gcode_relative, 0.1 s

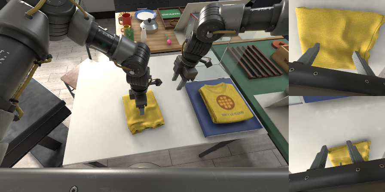R 522 -155 134, -4 16 -99, -97 -24 0, 49. L 448 16 59, 0 -2 -100, -99 -14 0, 84. Base. Head 0 56. Camera 121 -1 619, 56 0 -83, 0 -100 0

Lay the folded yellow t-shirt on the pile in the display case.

T1 G91 G1 X3.6 Y11.3 Z-5.6 A0.0 B0.2 C0.0 S48.6
T2 G91 G1 X4.3 Y7.0 Z4.0 A-1.5 B0.3 C1.0 S74.3
